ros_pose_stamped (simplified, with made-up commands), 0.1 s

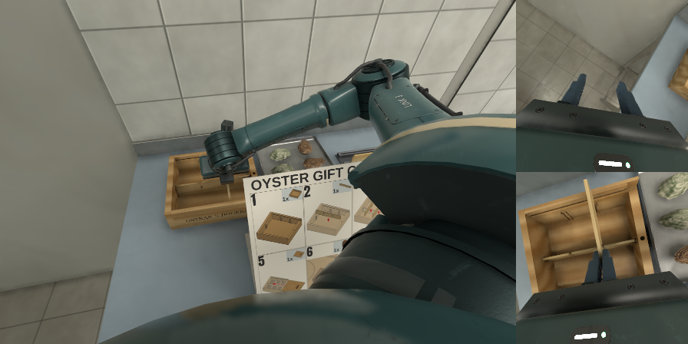R 493 -298 97, 45 -27 -85, -50 -86 1, 4. L 483 218 204, 57 -10 -82, -16 -99 1, 56. Base. Head -42 46. Camera 89 -54 579, 52 -47 -72, -67 -74 0
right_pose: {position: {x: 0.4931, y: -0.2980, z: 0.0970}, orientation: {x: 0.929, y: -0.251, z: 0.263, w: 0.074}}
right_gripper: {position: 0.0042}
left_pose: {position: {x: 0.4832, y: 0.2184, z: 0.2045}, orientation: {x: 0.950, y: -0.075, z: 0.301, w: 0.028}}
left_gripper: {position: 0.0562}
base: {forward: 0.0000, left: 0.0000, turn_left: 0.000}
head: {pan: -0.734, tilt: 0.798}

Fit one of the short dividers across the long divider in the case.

right_pose: {position: {x: 0.4929, y: -0.2991, z: 0.0933}, orientation: {x: 0.935, y: -0.253, z: 0.239, w: 0.067}}
right_gripper: {position: 0.0002}
base: {forward: -0.0002, left: 0.0001, turn_left: 0.000}
